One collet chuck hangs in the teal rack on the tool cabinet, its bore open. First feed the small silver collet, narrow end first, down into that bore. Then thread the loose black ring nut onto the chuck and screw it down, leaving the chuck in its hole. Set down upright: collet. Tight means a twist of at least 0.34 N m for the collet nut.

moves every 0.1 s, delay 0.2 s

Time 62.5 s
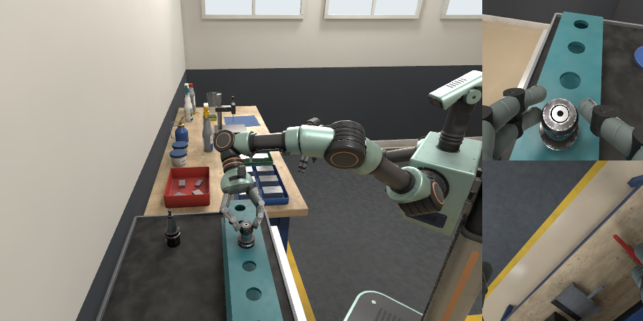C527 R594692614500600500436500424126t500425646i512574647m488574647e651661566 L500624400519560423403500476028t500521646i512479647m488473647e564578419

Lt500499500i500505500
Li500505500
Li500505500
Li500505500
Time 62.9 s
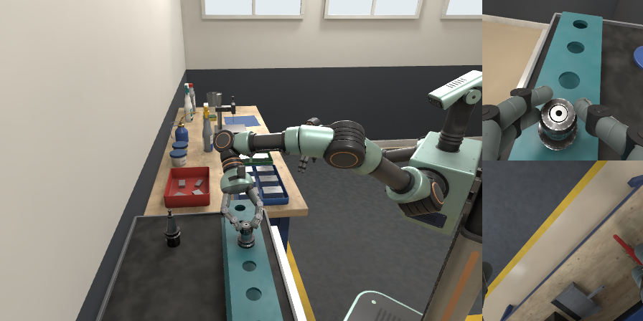C527 R594692614500600500436500424126t500425646i512574647m488574647e651661566 L500624400519560423403500476024t500519646i512484647m488472647e564578419

Li500505500
Li500505500
Li500506500
Lt500498499i500501499m500502499
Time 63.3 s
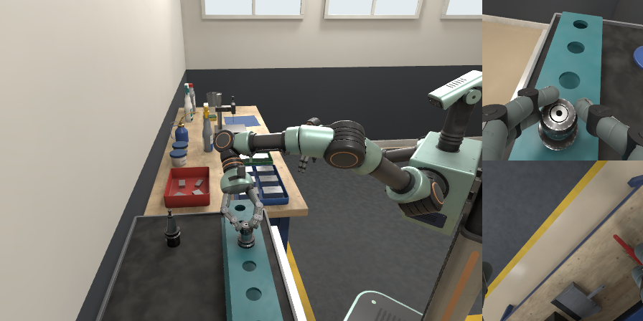C527 R594692614500600500436500424126t500425646i512574647m488574647e651661566 L500624400519560423403500476021t500520646i512491647m488472647e564578419

Lt500489496i500506497m500509498
Lt500484494i500509495m500513497
Lm500512497
Lt500484493i500507497m500515496
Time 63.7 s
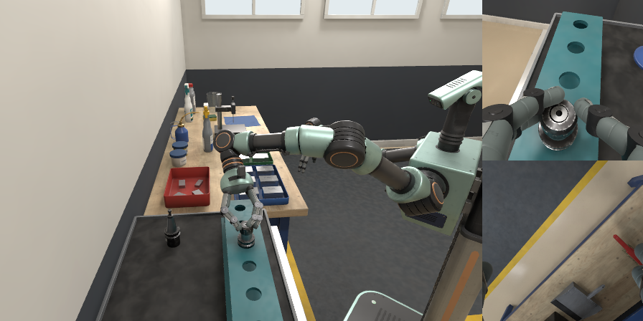C527 R594692614500600500436500424126t500425646i512574647m488574647e651661566 L500624400519560423403500476016t500518645i512495645m488473647e564578419

Lt500482492i500506497m500518495
Lt500479489i500506496m500521493
Lt500477488i500507496m500524492
Lt500475487i500507496m500526491
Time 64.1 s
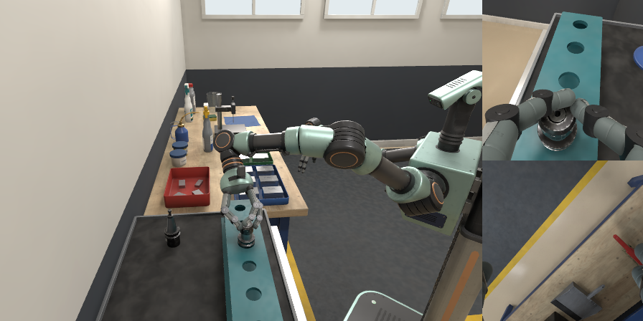C527 R594692614500600500436500424126t500425646i512574647m488574647e651661566 L500624400519560423403500476009t500515644i512505640m488473647e564578419

Lt500474486i500507496m500528490
L502501501m500529489
L501505501
L500510500
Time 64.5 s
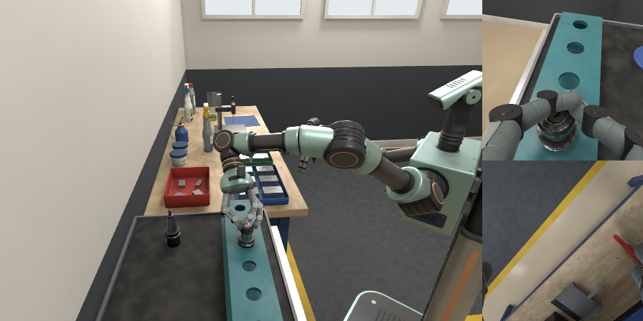C527 R594692614500600500436500424126t500425646i512574647m488574647e651661566 L500624400519560423403500476007t500514644i512507639m488472647e564578419

L499516499
L499520499t500473485m500528491
L501523499
L502521499
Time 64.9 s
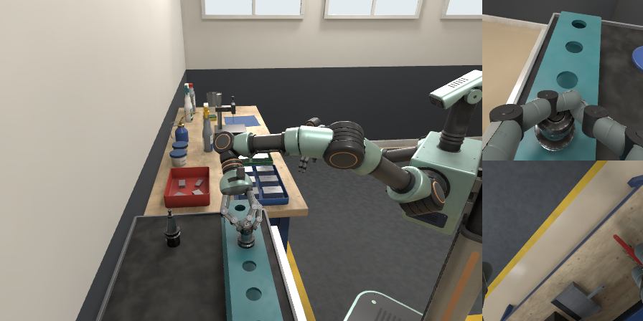C527 R594692614500600500436500424126t500425646i512574647m488574647e651660566 L499625400519560422403499476008t500515644i512509638m488471646e563579420

L504521498
hold
Li500499502
hold
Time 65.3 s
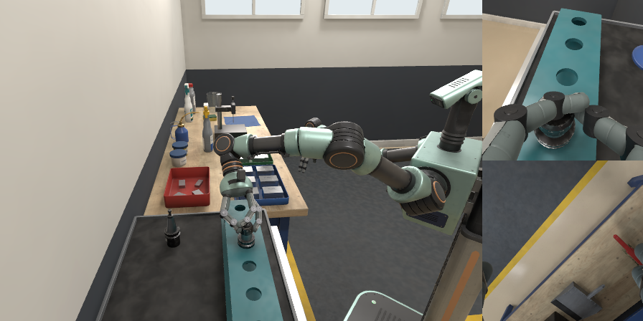C527 R594692614500600500436500424126t500425646i512574647m488574647e651660566 L500626400518560422403497476006t500516644i512514635m488472646e563579420

hold
L502523498
L503525498
L503526499502505497500
L503526499502510497500
L497502498500499500500
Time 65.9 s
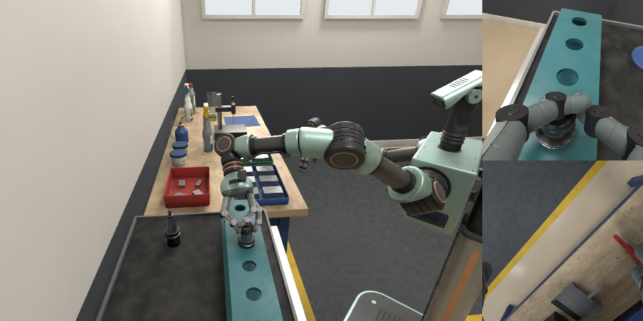C527 R594692614500600500436500424126t500425646i512574647m488574647e651660566 L500626400515559421402497478005t500517644i512516634m488473646e564578419

hold
hold
R502498499 L502503499i500500501m500533489
L503503498500500500500
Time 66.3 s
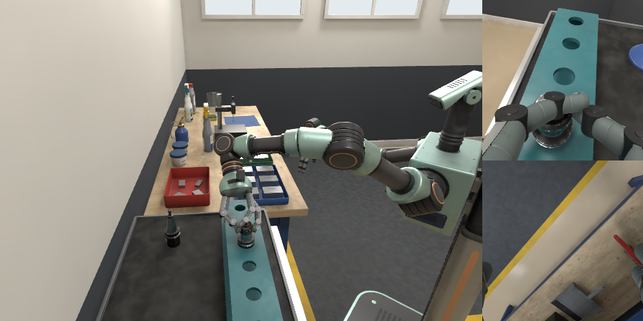C527 R594693614500600500436500424126t500425646i512574647m488574647e651660566 L499626400516559421403497477005t500514644i512514635m488469647e564579419

hold
R500500500 L502505499
L503509499501500499500
L504512499501499498500
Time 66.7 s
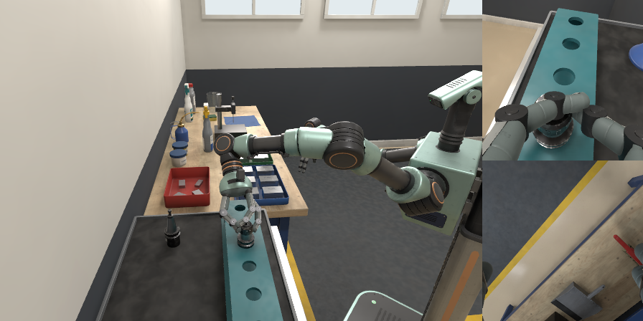C527 R594693614500600500436500424126t500425646i512574647m488574647e651661566 L499626400517559421403497477005t500514644i512514635m488469647e564578419

R501499499 L504515498i500498502m500530490
L504518498501499498500
L504520498
L504521498502500497500
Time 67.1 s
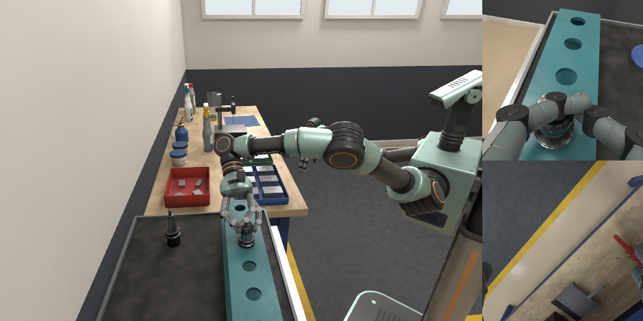C527 R594692614500600500436500424126t500425646i512574647m488574647e651661566 L500627400518559422403498476005t500515644i512516634m488471646e563579419

hold
R498499499
R498499499
hold
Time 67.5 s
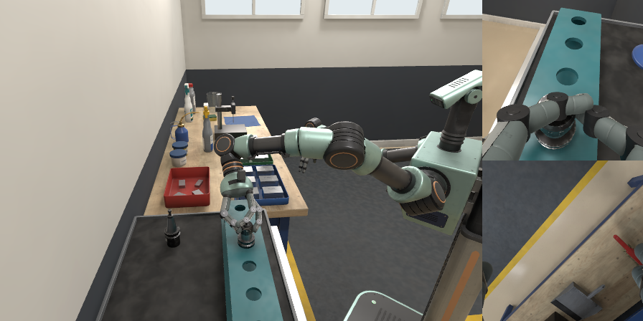C527 R594692614500600500436500424126t500425646i512574647m488574647e651660566 L500627400518560422403498476005t500516644i512516633m488472646e563579419

L504521498501501497500
L505521498501506497500
L505522499502511497500
L506522499502514497500
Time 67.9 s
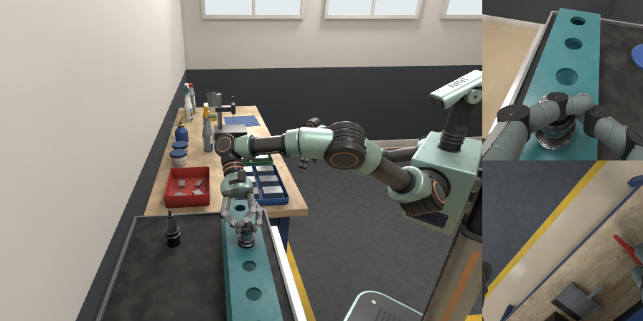C527 R594693614500600500436500424126t500425646i512574647m488574647e651660566 L500627400515559421402498480004t500516644i512517633m488472646e564578418

L506522499501516496500
L506522499501517496500
L506522499502518496500
L507523499502520496500
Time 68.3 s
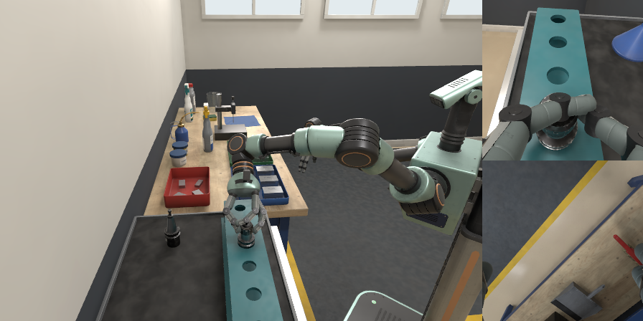C527 R594693614500600500436500424126t500425646i512574647m488574647e651660566 L500627400497559419400497502004t500518645i512518631m488474645e569574410

L506523500501517496500
L506523500501510495500
L499501498500495500500
L498501499t500469483i500492507
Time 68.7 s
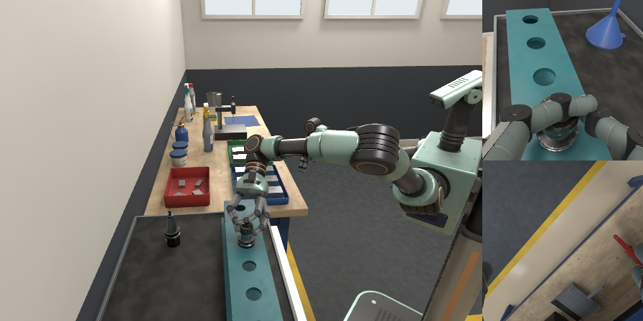C527 R594692614500600500436500424126t500425646i512574647m488574647e651660566 L500627400480559422403497522004t500518645i512519631m488474645e574573399

Li500495505m500527491
L503502499501501499500t500473485i500498503m500531490
hold
hold
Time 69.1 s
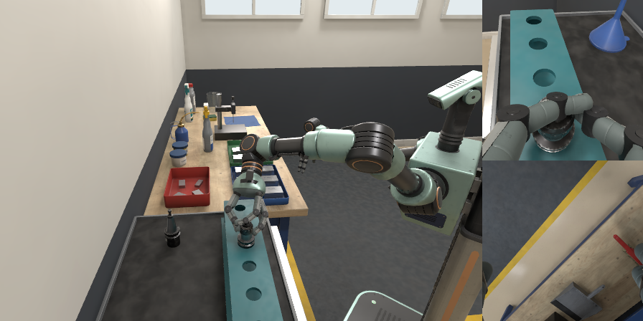C527 R594692614500600500436500424126t500425646i512574647m488574647e651660566 L499626400484559421402497517004t500514644i512516633m488471646e573573402

hold
hold
Li500499502
hold
hold
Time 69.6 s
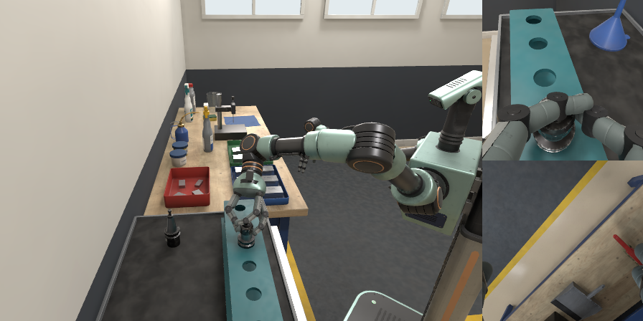C527 R593692614500600500436500424126t500425646i512574647m488574647e651660566 L499627400484559421402497517003t500515644i512516633m488471646e573573402

L503501500500500500500t500476487i500499501m500527491
L504499501t500489495m500513497
L504497501500499499500t500501500i500499500m500500501
L504495501t500502500i500498500m500498500
L504494502500500499500t500502500i500497501m500497500
L504493502500500499500t500503500i500495502m500496500
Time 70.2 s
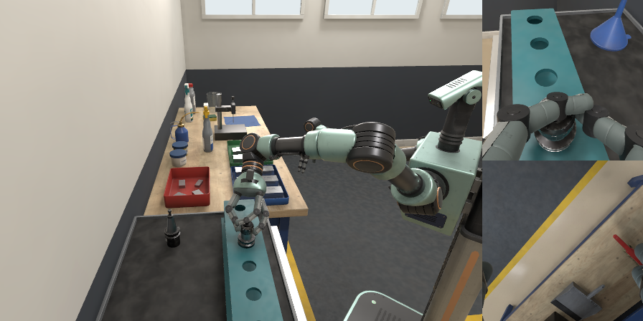C527 R593692614500600500436500424126t500425646i512574647m488574647e651660566 L500626400486559421401499516006t500516645i512516633m488470647e573572403

L504493502t500509500i500483507m500491500
L503494502500499499500t500514501i500467512m500490500
Li500461513m500494500
L502499500t500506500i500471508m500500499
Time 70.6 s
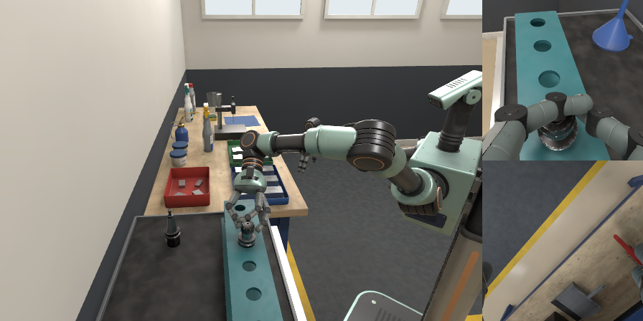C527 R594692614500600500436500424126t500425646i512574647m488574647e651660566 L501624401487560421401500516021t500524645i512508636m488464647e574571404

Li500481504m500504500
Li500490501m500506500
Lm500507500
hold
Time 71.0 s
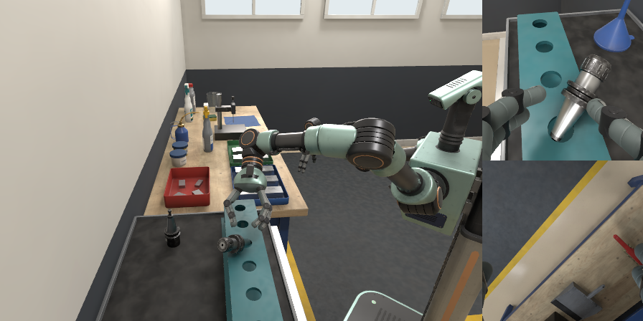C527 R594692614500600500436500424126t500425646i512574647m488574647e651660566 L501623401488560421401501516046t500532645i512473646m488463647e574571404

hold
Li500499500
L501497498502501499500t500505500i500494500m500496500
L499494496504503497500
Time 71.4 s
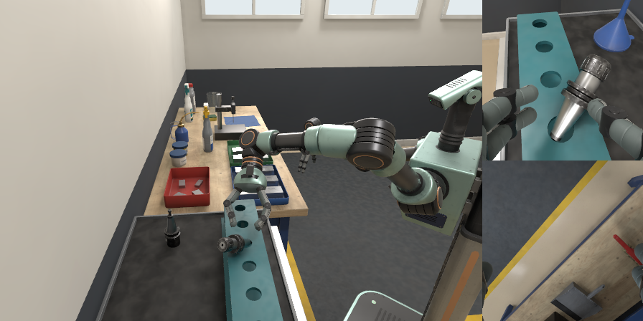C527 R594692614500600500436500424126t500425646i512574647m488574647e651660566 L501624401488560421401501516045t500532645i512470646m488468647e574571404

L497492493507506494500
L495491491510508492500
L494491491511508492500
L492492491511508492500
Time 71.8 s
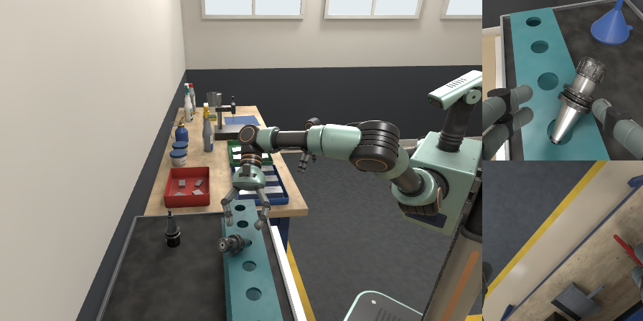C527 R594692614500600500436500424126t500425646i512574647m488574647e651660566 L499621398487569429403507524054t500536645i512464646m488465647e575572400

L491494490511509491500
L491496490512509491500
L492498490512508491500
L493501490511508492500
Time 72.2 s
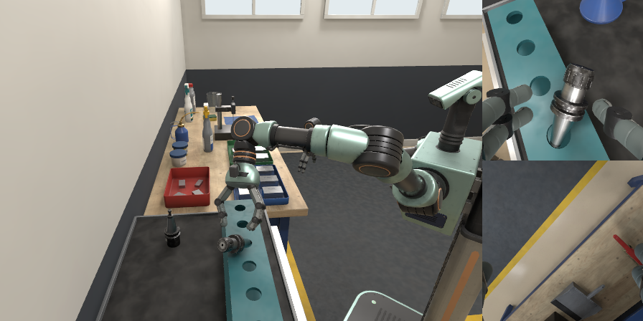C527 R594693614500600500436500424126t500425646i512574647m488574647e651660566 L494619394490582444409515538055t500537645i512464646m488465647e575574397

L494504491510508493500
L495506491509507493500
L496508492508506494500
L498509492507505495500
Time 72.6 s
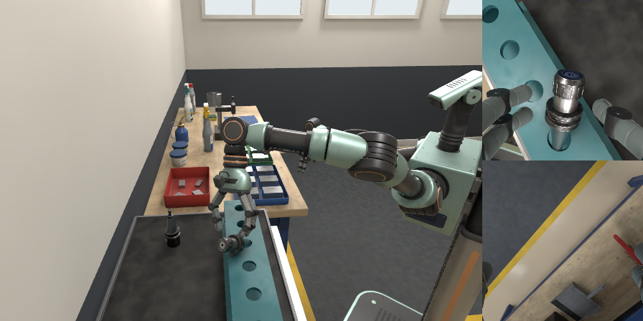C527 R594692614500600500436500424126t500425646i512574647m488574647e651660566 L491622391495591458416519551055t500537645i512464646m488465647e572577398

L499509493505504496500
L500509495502502498500
L501508496501501499500
L502506497
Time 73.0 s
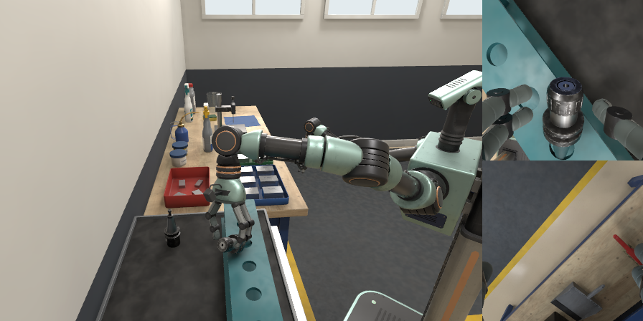C527 R593692614500600500436500424126t500425646i512574647m488574647e651660566 L489627388499594466420520557055t500537645i512464646m488465647e569580397

L502503499
hold
hold
hold
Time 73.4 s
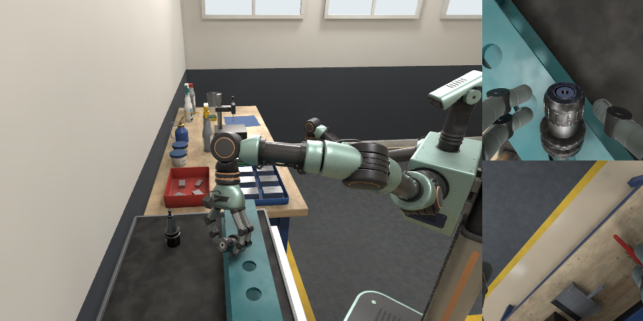C527 R594693614500600500436500424126t500425646i512574647m488574647e651660566 L489628387499594466421520557055t500537645i512464646m488465647e569581397

hold
Lt500496500i500504500m500504500
Lt500495500i500505500m500505500
Lt500495500m500505500
Lt500495500i500505500m500505500
Lt500495500i500505500m500505500
Lt500495500m500505500
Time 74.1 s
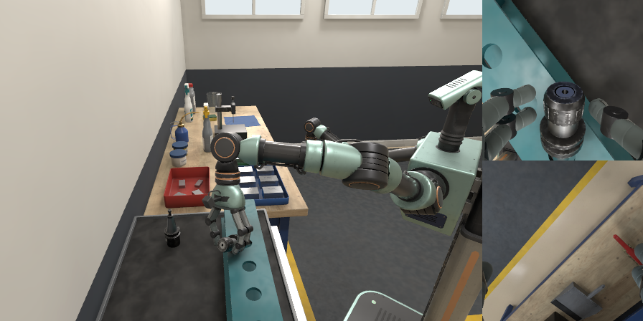C527 R594692614500600500436500424126t500425646i512574647m488574647e651660566 L489628387499594466421520557046t500532645i512469646m488469647e569581397

Lt500495500i500504500m500505500
Lt500495500i500504500m500505500
Lt500495500i500504500m500505500
Lt500501500i500504500m500505500
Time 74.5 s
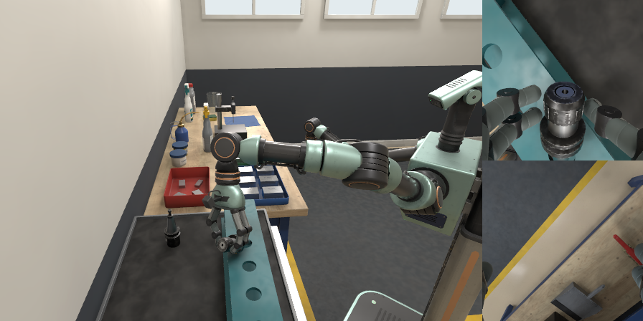C527 R594692614500600500436500424126t500425646i512574647m488574647e651660566 L489628387499594466420520557035t500526645i512474646m488475647e569581397

Lt500501500i500499500m500505500
Lt500493498i500503499m500504499
Lt500480493i500513496m500512496
Lt500475490i500517495m500516494
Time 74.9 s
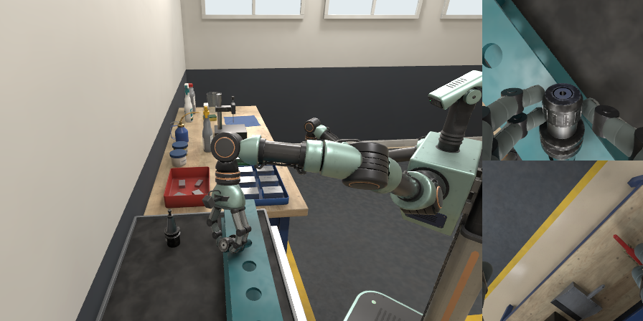C527 R594692614500600500436500424126t500425646i512574647m488574647e651660566 L489628387499594466420520557031t500526646i512476646m488479647e569581397

Lt500480493i500514496m500514495
Lt500478492i500516495m500517494
Lt500476489i500519493m500519492
Lt500473487i500521492m500521491
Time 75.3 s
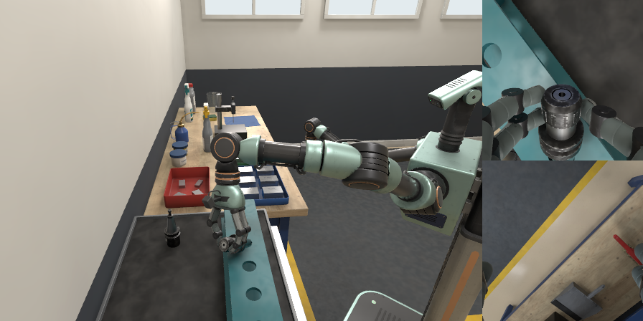C527 R594693614500600500436500424126t500425646i512574647m488574647e651660566 L489628387499594466420520557027t500522645i512477646m488479647e569581397

Lt500470485i500523491m500523490
hold
L503497500499500501500
L504495501497500503500m500523490
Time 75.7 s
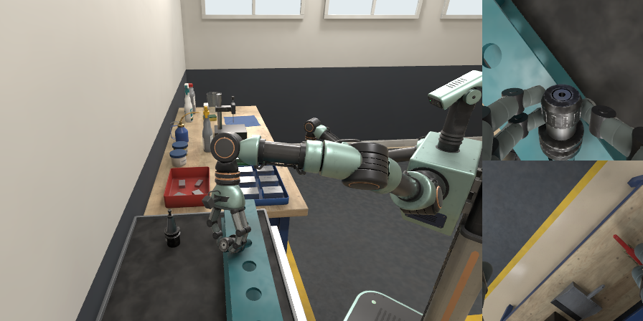C527 R593693614500600500436500424126t500425646i512574647m488574647e651660566 L489628387499594466420520557026t500522645i512477646m488480646e569581396

L505493502494500505500
L506490504491500508500
L507488506488500510500
L508489507487500511500
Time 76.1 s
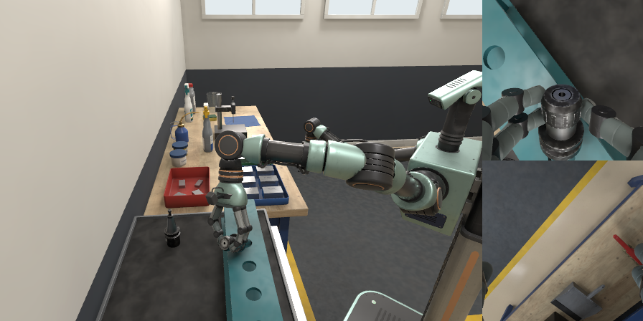C527 R593693614500600500436500424126t500425646i512574647m488574647e651661566 L490627388492590458419519555026t500522645i512477646m488480646e572580393

L509489508487500511500
L509490508487500511500
L510492508486500511500
L510494509486500511500
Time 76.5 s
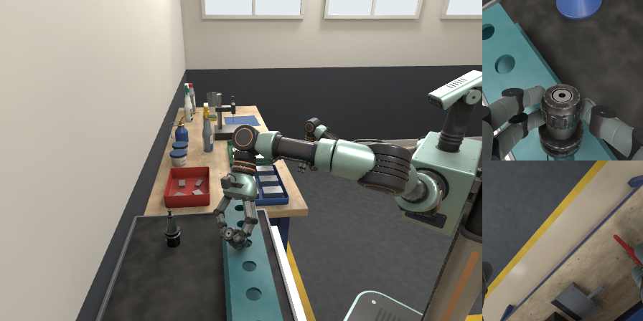C527 R593692614500600500436500424126t500425646i512574647m488574647e651660566 L492623391477577441416515552026t500522645i512477646m488480646e577578388

L510495510487500511500
L511496510487500511500
L511497510487500510500
L511499510488500510500
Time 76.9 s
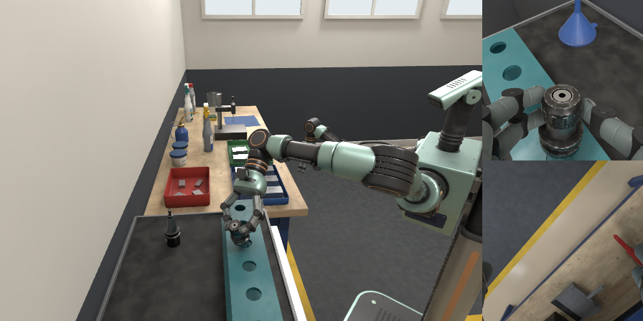C527 R593693614500600500436500424126t500425646i512574647m488574647e651660566 L496621394465559427414510550026t500522645i512477646m488480646e578579386

L511501510488500510500
L510503509488500510500
L509503508489500509500
L508503507492500507500
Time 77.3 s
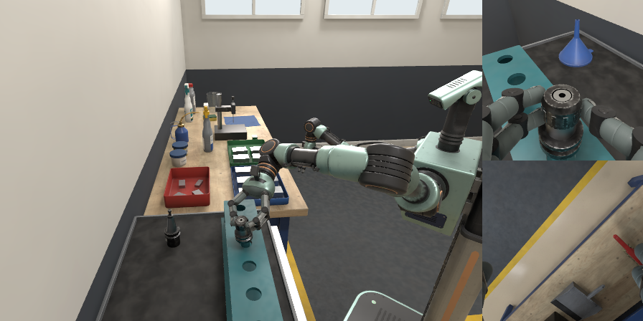C527 R593692614500600500436500424126t500425646i512574647m488574647e651660566 L499622398457538418413505548026t500522645i512477646m488480646e576578389

L508502506493500506500
L506502503
L503502501
hold
